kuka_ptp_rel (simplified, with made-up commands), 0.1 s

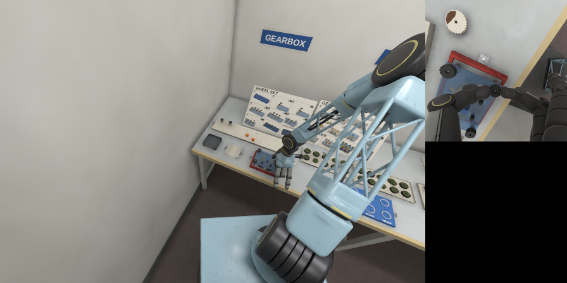R joints 46 46 23 127 -58 20 -148, 496 -214 34, -3 1 -100, -100 9 3, 17, tips 0 -22 157, 30 109 168, 0 18 159, -30 106 172. Torso joints 600. Base. Camera 16 199 930, 63 -3 -78, -5 -100 0

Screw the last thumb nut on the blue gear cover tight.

PTP_REL {A1 -0.85, A2 -0.27, A3 -1.09, A4 0.03, A5 2.17, A6 -0.80, A7 4.51}
GRIP(2.0)
SET_index({index_x 0.0, index_y -2.6, index_z 1.6})
